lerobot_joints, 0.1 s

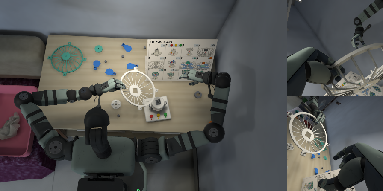R joints 162 67 29 75 64 -73 -133, 436 -393 349, 13 36 -92, 33 86 38, 35, tips 12 7 105, 13 72 105, 5 37 63, -9 33 56. L joints 94 45 71 128 -22 8 -92, 411 -73 303, 19 -84 -50, -25 45 -85, 0, tips 13 -44 100, 20 -38 104, 4 -31 100, -8 -36 47. Torso joints 700. Base. Camera -136 -117 1580, 37 -4 -93, 1 -100 5
{"right_j1.pos": 161.7, "right_j2.pos": 67.3, "right_j3.pos": 29.4, "right_j4.pos": 75.0, "right_j5.pos": 63.8, "right_j6.pos": -73.2, "right_j7.pos": -133.1, "right_grip.pos": 43, "right_thumb_x.pos": 12.3, "right_thumb_y.pos": 6.8, "right_thumb_z.pos": 104.7, "right_index_x.pos": 12.6, "right_index_y.pos": 71.6, "right_index_z.pos": 105.1, "right_middle_x.pos": 5.4, "right_middle_y.pos": 36.9, "right_middle_z.pos": 62.5, "right_ring_x.pos": -8.7, "right_ring_y.pos": 33.4, "right_ring_z.pos": 55.8, "left_j1.pos": 93.8, "left_j2.pos": 45.4, "left_j3.pos": 71.2, "left_j4.pos": 128.2, "left_j5.pos": -22.1, "left_j6.pos": 8.2, "left_j7.pos": -91.7, "left_grip.pos": 0, "left_thumb_x.pos": 12.9, "left_thumb_y.pos": -44.1, "left_thumb_z.pos": 100.0, "left_index_x.pos": 19.7, "left_index_y.pos": -38.4, "left_index_z.pos": 104.2, "left_middle_x.pos": 4.0, "left_middle_y.pos": -30.8, "left_middle_z.pos": 100.3, "left_ring_x.pos": -8.5, "left_ring_y.pos": -36.2, "left_ring_z.pos": 46.9, "t1.pos": 699.5, "forward.pos": 0.0, "left.pos": 0.0, "turn_left.pos": 0.0}

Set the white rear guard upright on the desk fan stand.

{"right_j1.pos": 161.6, "right_j2.pos": 67.2, "right_j3.pos": 29.3, "right_j4.pos": 74.9, "right_j5.pos": 63.8, "right_j6.pos": -73.4, "right_j7.pos": -133.2, "right_grip.pos": 43, "right_thumb_x.pos": 12.4, "right_thumb_y.pos": 7.4, "right_thumb_z.pos": 104.6, "right_index_x.pos": 12.6, "right_index_y.pos": 72.4, "right_index_z.pos": 105.7, "right_middle_x.pos": 5.4, "right_middle_y.pos": 36.9, "right_middle_z.pos": 62.6, "right_ring_x.pos": -8.7, "right_ring_y.pos": 33.9, "right_ring_z.pos": 55.4, "left_j1.pos": 82.5, "left_j2.pos": 38.2, "left_j3.pos": 72.1, "left_j4.pos": 126.5, "left_j5.pos": -33.6, "left_j6.pos": 10.7, "left_j7.pos": -102.8, "left_grip.pos": 0, "left_thumb_x.pos": 19.7, "left_thumb_y.pos": -64.1, "left_thumb_z.pos": 86.9, "left_index_x.pos": 13.7, "left_index_y.pos": -23.0, "left_index_z.pos": 95.4, "left_middle_x.pos": 3.0, "left_middle_y.pos": -25.1, "left_middle_z.pos": 96.6, "left_ring_x.pos": -8.4, "left_ring_y.pos": -35.9, "left_ring_z.pos": 47.0, "t1.pos": 699.2, "forward.pos": 0.0, "left.pos": 0.0, "turn_left.pos": 0.0}
